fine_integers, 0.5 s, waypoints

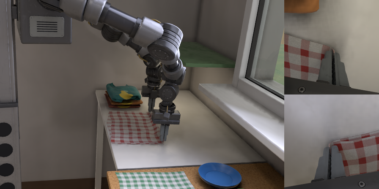R 508 -255 766, -2 0 -100, -97 25 2, 2. L 587 61 766, -2 0 -100, 97 -25 -2, 3. Base. Camera -91 -1375 1386, 38 87 -32, 93 -37 8
50828,-25526,76628,19164,-24741,-211,230,58698,6057,76601,-24729,-19203,196,257,0,0,0

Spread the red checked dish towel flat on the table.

51443,-25617,76274,19142,-24818,-97,0,59500,5798,76265,-24797,-19208,48,430,-4,0,-6
